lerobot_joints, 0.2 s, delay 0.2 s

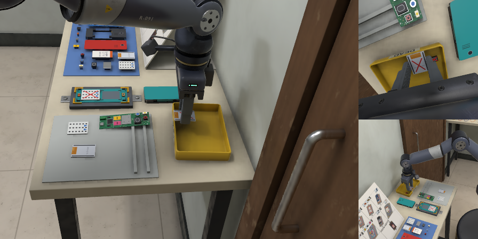R joints 27 57 48 0 76 28, 598 -278 39, 0 1 -100, 83 56 0, 34. Torso joints 462. Base. Camera 29 -555 531, 69 35 -63, 51 -86 8
{"j1.pos": 27.4, "j2.pos": 56.9, "j3.pos": 47.9, "j4.pos": 0.2, "j5.pos": 75.5, "j6.pos": 28.2, "grip.pos": 31, "t1.pos": 461.6, "forward.pos": 0.0, "left.pos": 0.0, "turn_left.pos": 0.0}

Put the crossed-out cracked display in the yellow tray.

{"j1.pos": 28.4, "j2.pos": 59.4, "j3.pos": 46.7, "j4.pos": 0.1, "j5.pos": 74.0, "j6.pos": 27.8, "grip.pos": 25, "t1.pos": 461.7, "forward.pos": 0.0, "left.pos": 0.0, "turn_left.pos": 0.0}
